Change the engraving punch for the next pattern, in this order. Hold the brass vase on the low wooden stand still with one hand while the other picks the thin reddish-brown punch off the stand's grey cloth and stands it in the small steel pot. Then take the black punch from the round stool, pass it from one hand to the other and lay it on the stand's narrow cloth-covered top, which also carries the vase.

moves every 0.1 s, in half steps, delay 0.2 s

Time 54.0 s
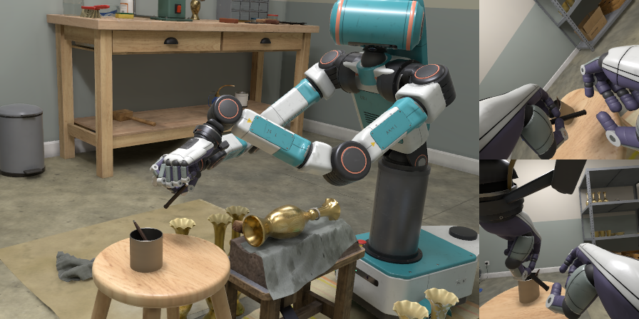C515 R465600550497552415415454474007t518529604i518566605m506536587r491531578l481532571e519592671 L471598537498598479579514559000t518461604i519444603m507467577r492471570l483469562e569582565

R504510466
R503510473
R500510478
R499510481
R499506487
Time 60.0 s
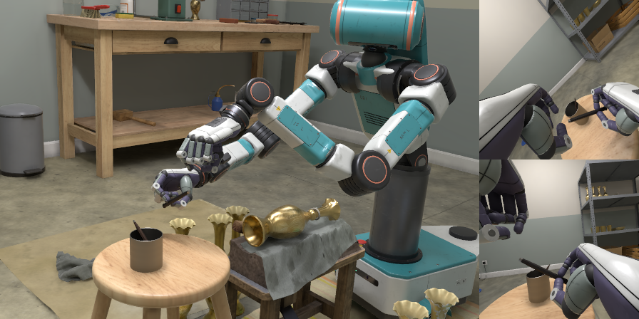C515 R466605539498553415414456475000t517538604i519555603m507532570r492529565l483530557e523592659 L483583532484597480577525558007t517471604i518434605m507464587r492469578l482468570e580586555

R517498511507480508500 L586476472498502511500
R521496511510476509500 L598476470498502511500
R525496514510474509500 L602478470496502512500
R526496514511472511500 L605482471495500510500
R525498514511472511500 L603486472495500510500
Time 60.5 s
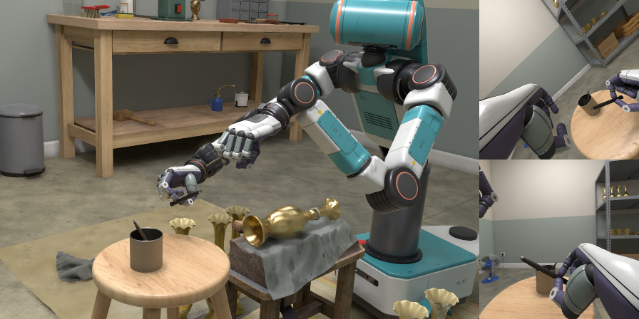C515 R472605541509559420424452456000t518538604i519555603m507533570r492529564l483531556e513582667 L506576525473593477575535556007t517471604i518434605m507464587r492469578l482468570e600594547

R525496514511472511500 L605490473497502508500
R525498514512472510500 L606494475497500508500
R525496514512474510500 L601496479497500508500
R525496514511474511500 L594498482496500506500
R526498514510472509500 L573498485495500504500
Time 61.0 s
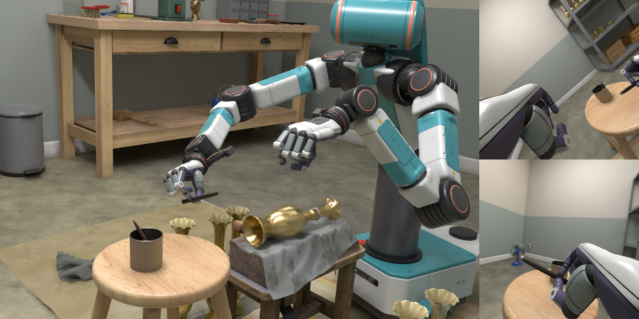C515 R479605545522569431444451434000t518538604i519555603m507533570r492529564l483531556e504564670 L534574518464590474572544554007t517471604i518434605m507464587r492469578l482468570e629599544

R528496513512472510500 L550500490
R528496511512472510500 L526500495
R528498511511472511500
R526502512511474511500
R528502511511474511500
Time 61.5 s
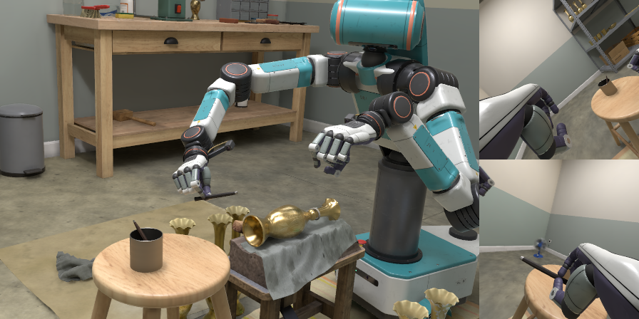C515 R487605549531578445468454417000t518538604i519555603m507533570r492529564l483531556e502548666 L546574515462588472571547553007t517471604i518434605m507464587r492469578l482468570e641600546

R530502510512472510500
R530506512512472510500
R531508510511474511500e506488483
R531510510511474511500e505498485
R533512509510472509500e508498482 L500500500
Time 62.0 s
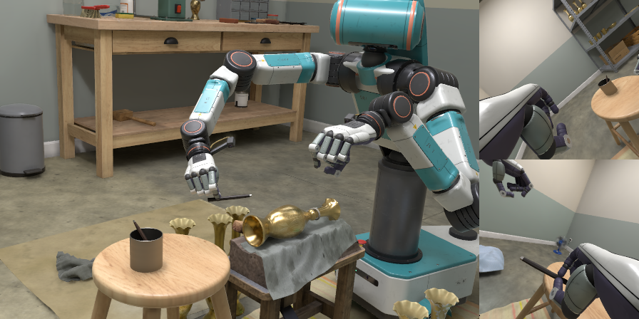C515 R496608553534587464498462407000t518538604i519555603m507533570r492529564l483531556e503541661 L546574515463588472571547553007t517471604i518434605m507464587r492469578l482468570e641600546

R533514509511472511500e507498480
R535516508511472511500e509502479
R533516509511474511500e508506482
R535520508512474510500i501496498e511506479
R537524507512474510500e512510476
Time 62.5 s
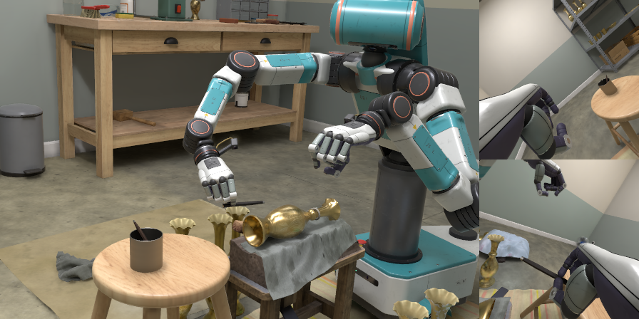C515 R504612556532593480523472407000t518538604i519555603m507533570r492529564l483531556e505541656 L546574515463588472571547553007t517471604i518434605m507464587r492469578l482468570e641599546

R537522507511472511500e511510479
R537520507510472509500e514510475
R537524507510474509500e515508473
R537520507511474511500e516506475
R538522509511474511500e514510475
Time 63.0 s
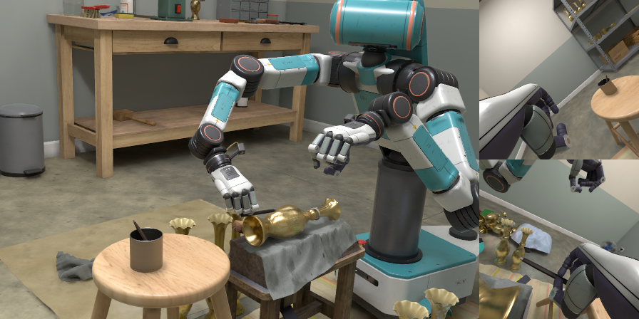C515 R514619559526597497549485414000t518538604i520555603m507533570r492529564l483531556e509544649 L546574515463588472571547553007t517471604i518434605m507464587r492469578l482468570e641599546

R537522507511474511500e516508475
R533518507510476509500e517508477
R527516505507480508500e514512482
R520512503504486505500t500507496i500495498e510512488
R514506503503492503500e506508493
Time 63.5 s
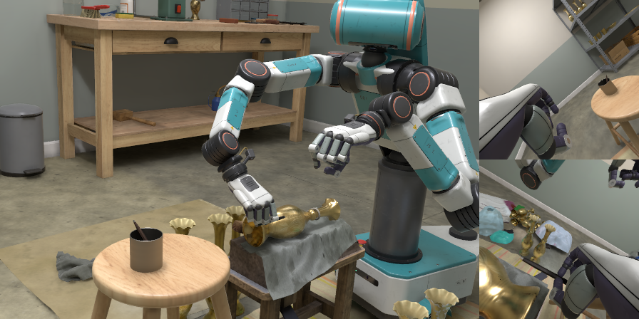C515 R523625561515598511568498427000t518538604i520555603m507533570r492529564l483531556e513546643 L546574515463588472571547553007t517471604i518434605m507464587r492469578l482468570e641600546

R507502502503496501500e503504497
hold
hold
hold
R499514503e501518502
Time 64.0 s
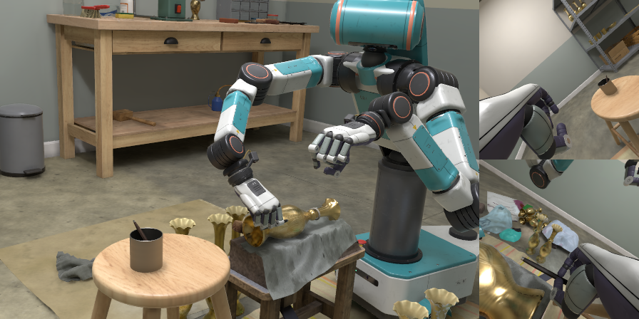C515 R525626562514598513571500430000t518538604i519555603m507533570r492529564l483531556e514547642 L546574515463588472571547553007t517471604i518434605m507464587r492469578l482468570e641600546

R498532505500498500500e503538503
R497546508e508550503
R498550507500498500500e511554502
R498542507e511544502
R498530505e509530501
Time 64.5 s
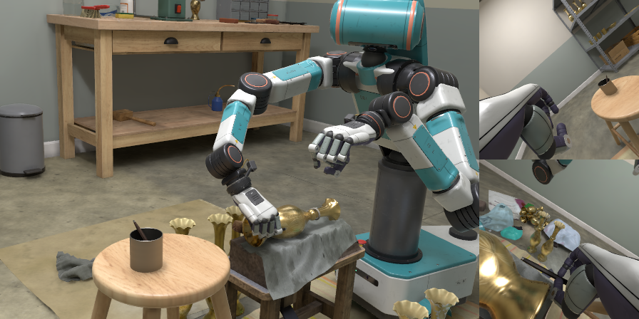C515 R524635563514598514572500431000t518538604i519555603m507533570r492529564l483531556e515558642 L546574515463588472571547553007t517471604i518434605m507464587r492469578l482468570e641600546

R497520503e506522500
R499520503e506522500
R497518503e506520500
R497514503e506516500
R499508503e504510500
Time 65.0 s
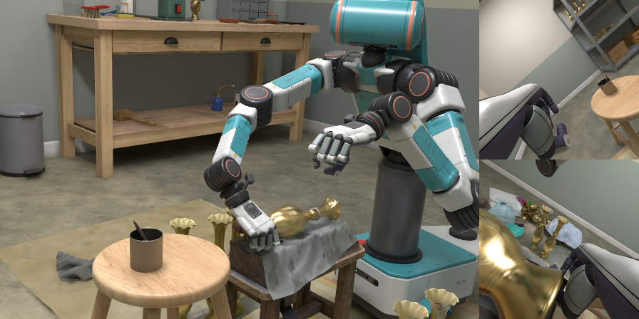C515 R523642564514598514572499431000t518538604i519555603m507533570r492529564l483531556e518565643 L546574515463588472571547553007t517471604i518434605m507464587r492469578l482468570e641600546

hold
R500498500t500506497i501494496
hold
hold
hold
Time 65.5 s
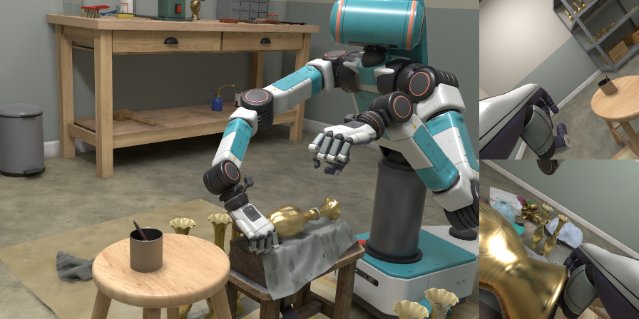C515 R523644564514598514572500431000t517538604i519555603m507533570r492529564l483531556e518566643 L546574515463588472571547553007t517471604i518434605m507464587r492469578l482468570e641600546

Rt501505497i501496497m500500501r500501500l500500502
Rt501500500i500501499m500501507r500501504l501499505
Rt500495500i499507501m500502512r500501506l500499509
Rt499493501i498509502m500503513r499502511l499501512
Rt500493501i499508502
Rt500497500m500501505r499501506
